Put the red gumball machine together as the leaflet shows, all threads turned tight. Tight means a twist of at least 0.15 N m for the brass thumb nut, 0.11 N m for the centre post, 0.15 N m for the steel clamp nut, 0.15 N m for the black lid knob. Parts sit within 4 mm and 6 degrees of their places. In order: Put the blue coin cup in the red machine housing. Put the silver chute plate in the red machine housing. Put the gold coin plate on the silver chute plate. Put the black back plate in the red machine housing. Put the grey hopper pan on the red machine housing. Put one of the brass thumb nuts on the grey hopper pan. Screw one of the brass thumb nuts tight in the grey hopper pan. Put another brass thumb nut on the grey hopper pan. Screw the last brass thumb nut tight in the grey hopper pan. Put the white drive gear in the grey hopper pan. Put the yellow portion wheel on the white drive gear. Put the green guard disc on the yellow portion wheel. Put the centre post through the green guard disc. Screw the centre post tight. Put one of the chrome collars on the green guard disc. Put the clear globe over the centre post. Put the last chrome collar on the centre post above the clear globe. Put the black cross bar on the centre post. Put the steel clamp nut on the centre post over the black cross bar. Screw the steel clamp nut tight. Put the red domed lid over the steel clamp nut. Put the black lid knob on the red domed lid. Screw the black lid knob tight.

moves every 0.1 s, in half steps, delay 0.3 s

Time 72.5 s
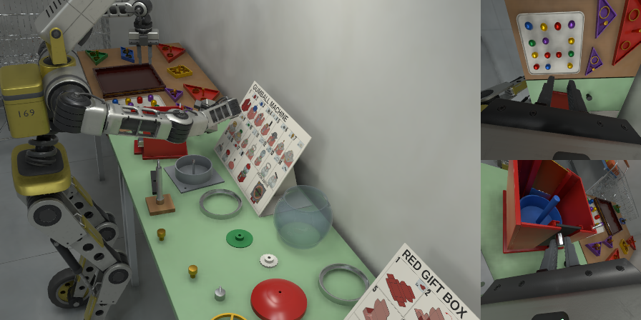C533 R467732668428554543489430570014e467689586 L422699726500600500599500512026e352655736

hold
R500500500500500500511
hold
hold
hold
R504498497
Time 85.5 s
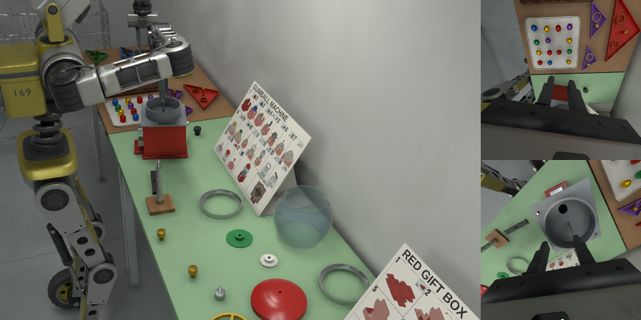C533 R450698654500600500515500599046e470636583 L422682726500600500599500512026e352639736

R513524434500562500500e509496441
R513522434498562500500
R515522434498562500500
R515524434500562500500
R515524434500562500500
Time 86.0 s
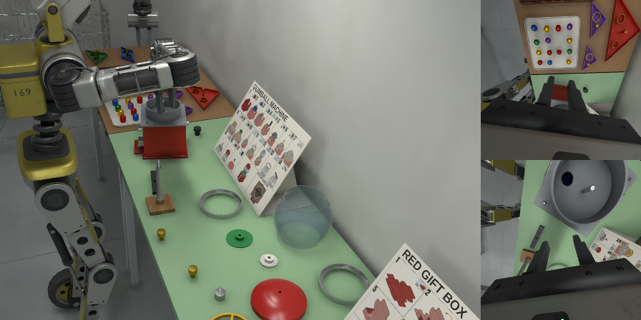C533 R453705635500600501568499574046e474636565 L422682726500600500599500512026e352639736

R513522434500562500500
R513522434500562500500
R515522434498562500500
R515522434498562500500e486506438
R515524434500562500500e481506434
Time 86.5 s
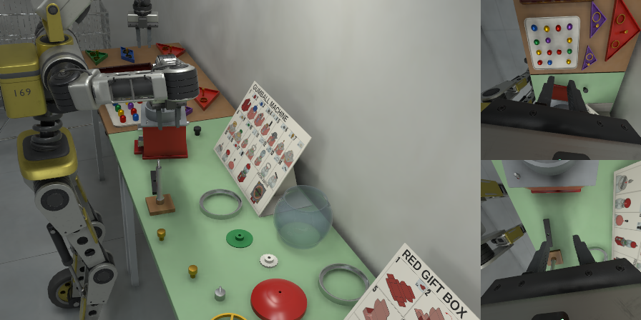C533 R458711617500600501597499523046e473639547 L422682726500600500599500512026e352639736

R513522434500562500500
R513522434500562500500
R515524434500562500500
R515524434500562500500
R513522434498562500500
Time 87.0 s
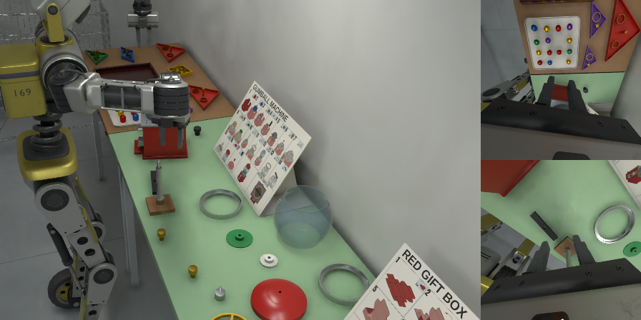C533 R462717599500600500594500465046e468642528 L422682726500600500599500512026e352639736

R513522434498562500500
R515522434500562500500
R515524434500562500500e455508450
R513524434498562500500e457508456
R516522436500560498500
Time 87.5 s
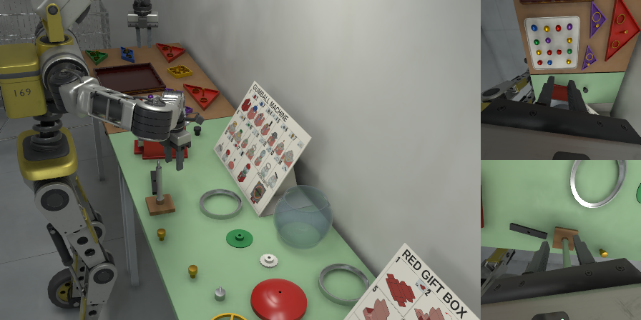C533 R466724580500600500557500418046e457648510 L422682726500600500599500512026e352639736

R515522434500560498500
R515522434500562500500
R513524434500562500500
R514522436500560500500
R512520438498556500500
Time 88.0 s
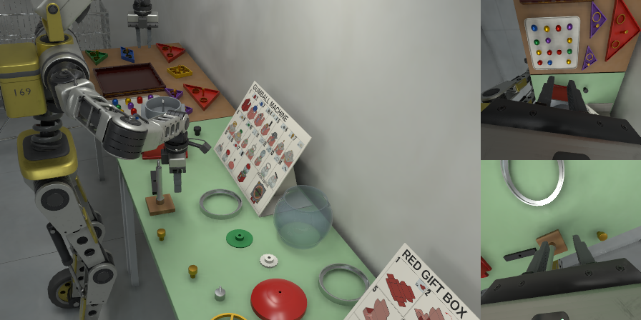C533 R470730562500600500502500400046e443651498 L422682726500600500599500512026e352639736

R513518444498550500500
R511516455500544500500
R508512466500534500500
R505508475500524500500
R504504487500512500500
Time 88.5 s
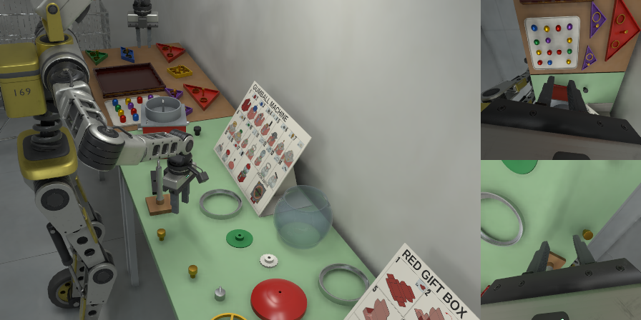C533 R474736546500600500450500413046e433652492 L422682726500600500599500512026e352639736

R501502496
hold
hold
hold
hold
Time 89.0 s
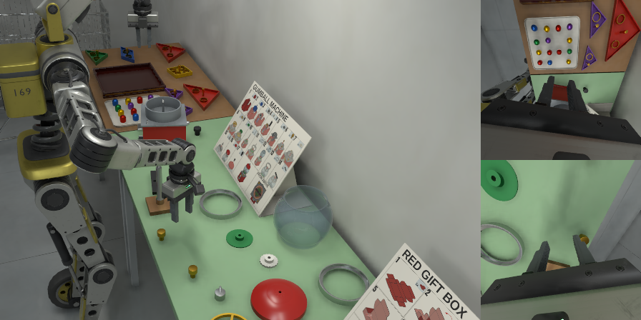C533 R475737541500600500438500422046e432652492 L422682726500600500599500512026e352639736

R498500500
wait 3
B495500500
B483500500
B470500500
B463500500
B468500500
B483500500
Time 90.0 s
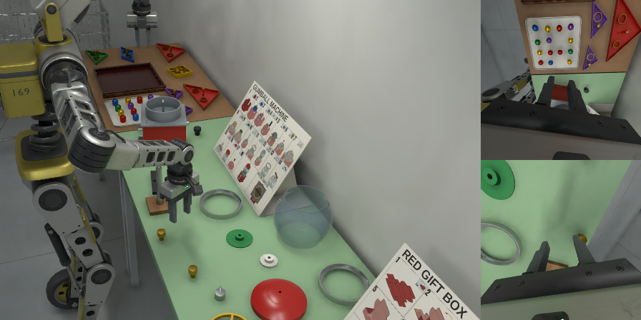C533 R471738539499600500438499422046e425652489 L419682724500600500599500512026e346639733

hold
R505502503
hold
hold
hold
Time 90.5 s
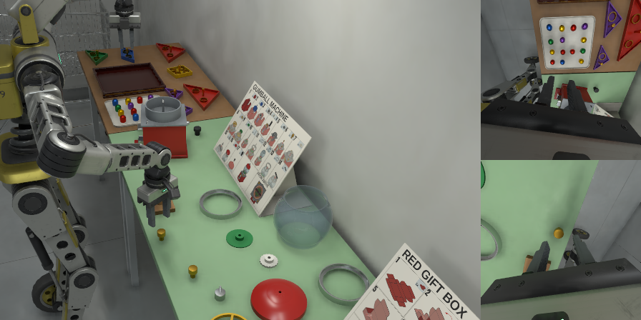C533 R460737535500600500438500422046e417652486 L408682720500600500599500512026e337639730

hold
R500512500
R500522500
R500520500
R502514502
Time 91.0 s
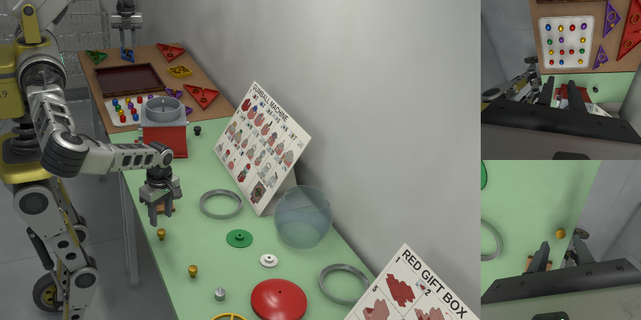C533 R460738535500600500438500422046e418652486 L408682720500600500599500512026e338639730

R502508500
R500504500
R500502500
hold
hold
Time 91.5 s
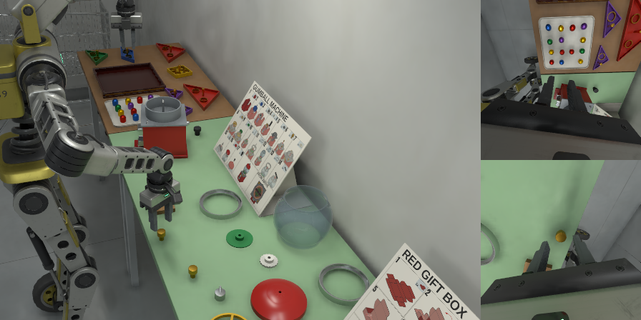C533 R461742535500600500438500422046e420653487 L408682720500600500599500512026e338639730

R498514502502500500500
R496530503
R496538503
R498538500
R500530500
